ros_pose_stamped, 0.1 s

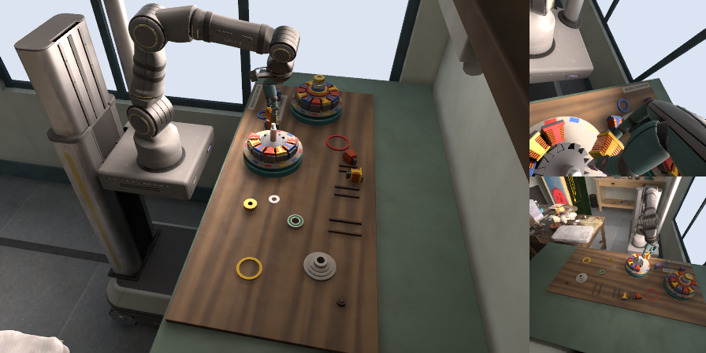R 398 43 149, 12 -23 -97, -42 87 -26, 17, tips 13 18 105, 12 58 105, 6 38 53. Base. Camera 546 -849 765, -13 71 -69, 98 18 0
pose: {position: {x: 0.3984, y: 0.0425, z: 0.1493}, orientation: {x: -0.221, y: 0.967, z: -0.126, w: 0.033}}
gripper: {position: 0.0173}
thumb: {thumb_x: 0.0129, thumb_y: 0.0180, thumb_z: 0.1046}
index: {index_x: 0.0121, index_y: 0.0579, index_z: 0.1054}
middle: {middle_x: 0.0057, middle_y: 0.0378, middle_z: 0.0531}
base: {forward: 0.0000, left: 0.0000, turn_left: 0.000}

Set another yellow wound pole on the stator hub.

pose: {position: {x: 0.3822, y: 0.0463, z: 0.1211}, orientation: {x: -0.255, y: 0.958, z: -0.127, w: 0.033}}
gripper: {position: 0.0018}
thumb: {thumb_x: 0.0138, thumb_y: 0.0363, thumb_z: 0.0996}
index: {index_x: 0.0146, index_y: 0.0420, index_z: 0.1006}
middle: {middle_x: 0.0057, middle_y: 0.0378, middle_z: 0.0530}
base: {forward: 0.0000, left: 0.0001, turn_left: 0.000}
